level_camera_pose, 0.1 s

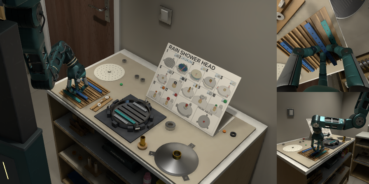R -276 1118 1456, 0 100 0, -97 0 24, 16, tips 0 -16 151, 17 10 153, -11 7 153. Base. Camera 1171, 2 61 79, 100 -3 0
R431780614500600500403500524016t500500500i500500500m500500500 B500500500

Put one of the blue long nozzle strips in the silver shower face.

R433771613500600500403500524001t500501500i495497498m505498498
